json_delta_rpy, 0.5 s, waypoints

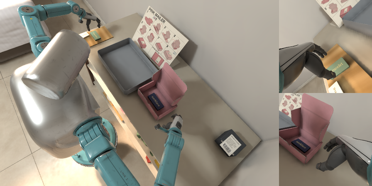R 447 -337 955, 4 35 -94, 99 11 9, 60, tips 15 9 125, 21 84 126, 4 84 125. L 461 598 899, 0 -1 -100, -100 0 0, 69, tips 15 -4 125, 21 -89 126, 4 -89 125. Base. Camera 114 -394 1767, 32 32 -89, 81 -57 9

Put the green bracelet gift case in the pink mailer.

{"right": {"position": {"x": 0.0, "y": -0.2, "z": -0.1}, "grip": 0.63, "thumb": {"thumb_x": 0.1, "thumb_y": -0.3, "thumb_z": 0.0}, "index": {"index_x": 0.0, "index_y": 0.2, "index_z": 0.0}, "middle": {"middle_x": 0.0, "middle_y": 0.2, "middle_z": 0.0}}, "left": {"position": {"x": -0.7, "y": 5.2, "z": -74.3}, "rotation": {"roll": 0.6, "pitch": 0.2, "yaw": -0.4}, "thumb": {"thumb_x": 0.1, "thumb_y": -0.2, "thumb_z": 0.0}, "index": {"index_x": 0.0, "index_y": 0.6, "index_z": 0.0}, "middle": {"middle_x": 0.0, "middle_y": 0.2, "middle_z": 0.0}}}
